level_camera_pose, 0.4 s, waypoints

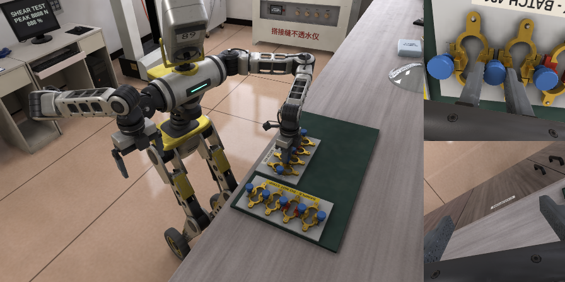R -244 584 642, 0 100 0, 75 0 67, 110. L 223 822 883, 0 100 0, 62 0 79, 26. Base. Camera 881, -5 63 78, 100 8 0
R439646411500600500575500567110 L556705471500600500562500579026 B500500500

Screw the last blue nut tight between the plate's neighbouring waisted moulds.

R439646410 L556705471500600500600500506000
